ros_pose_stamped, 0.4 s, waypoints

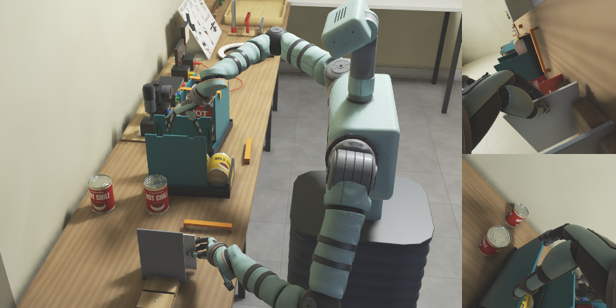R 528 -205 271, 0 0 -100, 100 0 0, 81, tips 13 -10 103, 18 89 104, 3 90 105. L 437 141 75, 88 -12 -46, 11 99 -5, 0, tips 12 -34 105, 17 -45 105, 3 -46 106. Base. Camera 119 1343 1177, 14 -84 -53, -99 -16 -1
right_pose: {position: {x: 0.5281, y: -0.2048, z: 0.2713}, orientation: {x: -0.707, y: -0.707, z: 0.001, w: 0.001}}
right_gripper: {position: 0.0806}
right_thumb: {thumb_x: 0.0126, thumb_y: -0.0103, thumb_z: 0.1033}
right_index: {index_x: 0.0178, index_y: 0.0890, index_z: 0.1043}
right_middle: {middle_x: 0.0034, middle_y: 0.0896, middle_z: 0.1053}
left_pose: {position: {x: 0.4370, y: 0.1405, z: 0.0745}, orientation: {x: 0.032, y: 0.855, z: -0.051, w: 0.516}}
left_gripper: {position: 0.0000}
left_thumb: {thumb_x: 0.0123, thumb_y: -0.0344, thumb_z: 0.1045}
left_index: {index_x: 0.0167, index_y: -0.0452, index_z: 0.1051}
left_middle: {middle_x: 0.0027, middle_y: -0.0456, middle_z: 0.1055}
base: {forward: 0.0000, left: 0.0000, turn_left: 0.000}

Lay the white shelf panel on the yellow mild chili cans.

right_pose: {position: {x: 0.5281, y: -0.2047, z: 0.2714}, orientation: {x: -0.707, y: -0.707, z: 0.000, w: 0.001}}
left_pose: {position: {x: 0.4370, y: 0.1401, z: 0.1024}, orientation: {x: 0.030, y: 0.857, z: -0.054, w: 0.512}}
left_thumb: {thumb_x: 0.0206, thumb_y: -0.0768, thumb_z: 0.0730}
left_index: {index_x: 0.0150, index_y: -0.0173, index_z: 0.0867}
left_middle: {middle_x: 0.0041, middle_y: -0.0286, middle_z: 0.0957}
